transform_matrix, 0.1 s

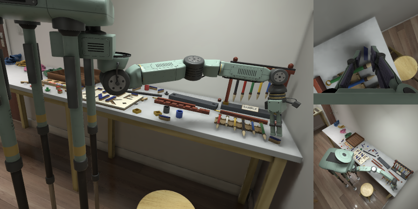R 959 -114 860, 16 -23 -96, -82 -57 0, 27. Base. Camera 275 -803 1243, 16 92 -36, 99 -14 8
matrix: 0.543 -0.824 0.158 0.959 -0.792 -0.566 -0.227 -0.114 0.277 -0.002 -0.961 0.860; gripper: 0.027
base: 0.000 0.000 0.000

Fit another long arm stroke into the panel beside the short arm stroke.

matrix: 0.543 -0.825 0.158 0.960 -0.793 -0.566 -0.227 -0.114 0.277 -0.002 -0.961 0.842
